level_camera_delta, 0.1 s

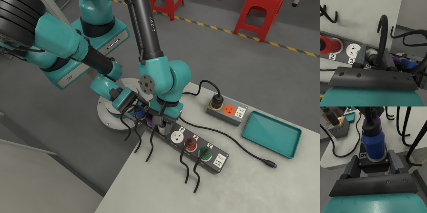R -176 625 275, 79 25 -56, -58 0 -82, 70. L -81 570 188, -29 79 -54, -89 0 46, 37. Camera 671, -14 90 42, 99 15 0

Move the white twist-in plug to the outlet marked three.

R500500500500500500486 L501499500500482500490
